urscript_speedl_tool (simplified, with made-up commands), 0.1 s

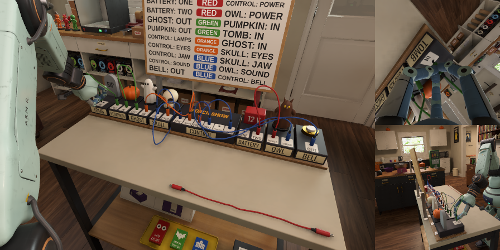R -365 404 800, 8 72 69, 6 -70 71, 1, tips 0 -5 142, 10 2 144, -10 2 143. Base. Camera 491, 0 56 83, 100 0 0

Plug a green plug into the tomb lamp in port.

speedl(in_tool([-0.003, -0.003, 0.019, 0.03, -0.01, -0.01]), a=5)
rq_move(255)
set_thumb([0.000, 0.000, 0.000])
set_index([0.000, 0.000, 0.000])
set_middle([0.000, 0.000, 0.000])
set_base([0.000, 0.000, 0.00])
